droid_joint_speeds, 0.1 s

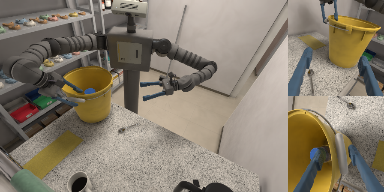R joints 103 29 -93 53 -102 140 75, 581 -187 243, -39 41 -82, 90 -2 -43, 58. L joints 41 75 -43 124 -47 41 -77, 452 142 224, 23 -96 -17, -97 -24 0, 108. Camera 1083 171 746, -75 -3 -66, -10 99 6

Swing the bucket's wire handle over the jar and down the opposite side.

[0.14, -0.04, -0.08, -0.09, -0.01, 0.16, -0.11, 0.53, 0.00, 0.00, 0.00, 0.01, 0.00, -0.01, 0.01, 0.13]
